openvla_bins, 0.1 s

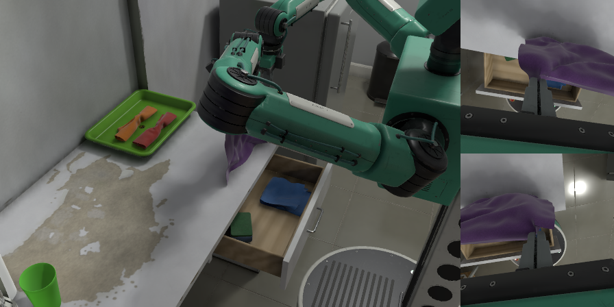R 114 -202 1403, 0 78 62, 42 -57 71, 2. L 37 -100 1272, -1 78 62, 40 -56 72, 2. Base. Camera 1692, 1 -78 -62

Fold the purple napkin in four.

125 130 132 128 128 128 8 124 130 132 128 128 128 8 128 128 128
